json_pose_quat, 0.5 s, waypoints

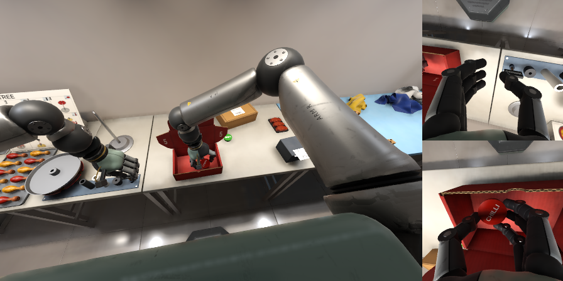R 474 -30 64, 1 -20 -98, -3 98 -20, 44, tips 0 -31 145, 23 27 147, 0 31 146, -23 7 146. L 413 273 151, 1 -16 -99, -3 99 -16, 24, tips 0 22 145, 23 -20 147, 0 -20 147, -23 -20 147. Base. Head -9 52. Camera 130 -10 666, 61 -9 -79, -15 -99 0
{"right": {"position": [0.474, -0.030, 0.064], "rotation": [0.002, -0.013, 0.995, -0.102], "gripper": 0.044, "thumb": [0.000, -0.031, 0.145], "index": [0.023, 0.027, 0.147], "middle": [0.000, 0.031, 0.146], "ring": [-0.023, 0.007, 0.146]}, "left": {"position": [0.413, 0.273, 0.151], "rotation": [0.001, -0.016, 0.997, -0.080], "gripper": 0.024, "thumb": [0.000, 0.022, 0.145], "index": [0.023, -0.020, 0.147], "middle": [0.000, -0.020, 0.147], "ring": [-0.023, -0.020, 0.147]}, "base": [0.000, 0.000, 0.000], "head": [-0.150, 0.901]}

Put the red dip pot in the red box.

{"right": {"position": [0.474, -0.037, 0.027], "rotation": [0.003, -0.013, 0.995, -0.101], "gripper": 0.030, "thumb": [0.000, -0.030, 0.145], "index": [0.023, 0.026, 0.147], "middle": [0.000, 0.030, 0.146]}, "left": {"position": [0.413, 0.274, 0.151], "thumb": [0.000, 0.021, 0.145]}, "head": [-0.148, 0.902]}
